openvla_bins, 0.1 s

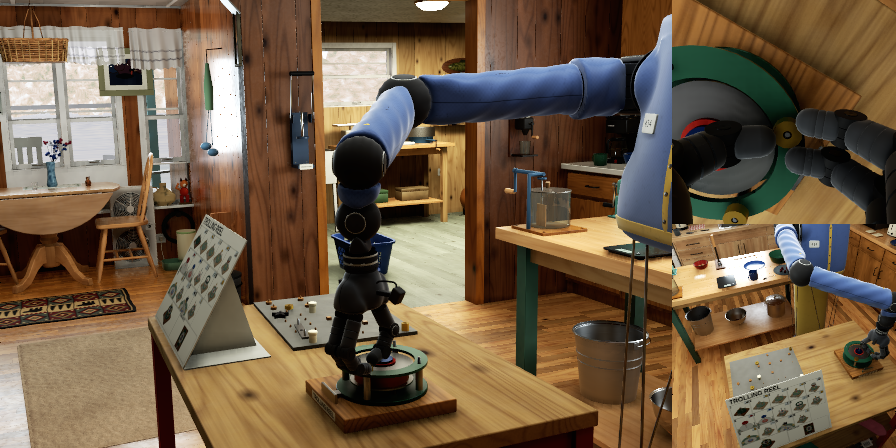R 53 250 1307, 6 98 19, -69 18 -70, 10, tips 0 -17 157, 15 18 161, -15 12 158. Base. Camera 1396, -3 -99 -17

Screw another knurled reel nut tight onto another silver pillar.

129 128 128 129 166 133 11 128 126 128 128 129 129 128 129 128 128 128 128
